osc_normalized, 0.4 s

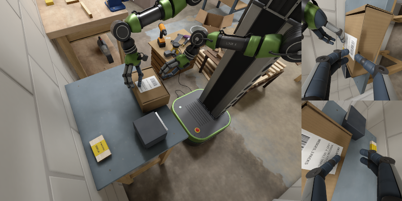R 610 -85 123, 31 70 -64, 74 25 62, 47, tips 0 -37 147, 12 28 147, -12 28 147. L 447 -84 106, 93 2 -38, -38 -1 -93, 13, tips 0 15 145, 12 -14 147, -12 -15 147. Base. Camera 753 319 662, -26 -46 -85, -88 48 2

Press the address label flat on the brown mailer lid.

[0.077, 0.007, 0.022, 0.000, 0.000, 0.000, 0.33, 0.000, 0.064, -0.007, 0.000, 0.000, 0.000, 0.000, 0.000, 0.000, -0.010, -0.009, -0.319, -0.001, -0.083, -0.010, 0.80, 0.000, 0.000, 0.000, 0.000, 0.000, 0.000, 0.000, 0.000, 0.000, 0.002, 0.000, 0.000]
